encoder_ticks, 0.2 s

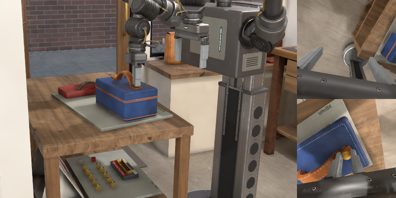R joints 116 -3 -110 88 -69 27 21, 505 13 151, 0 1 -100, 32 95 1, 21. L joints 143 32 -131 100 -75 41 148, 505 311 292, 0 0 -100, 0 -100 0, 110. Torso joints 706. Base. Camera 1415 1323 586, -57 -77 -30, -81 59 2
3370,2010,797,3053,1265,2350,2286,21,3672,2408,556,3186,1200,2512,3729,110,706,0,0,2048

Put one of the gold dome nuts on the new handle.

3363,2010,804,3050,1256,2348,2606,12,3672,2408,555,3186,1200,2512,3728,110,706,0,0,2048
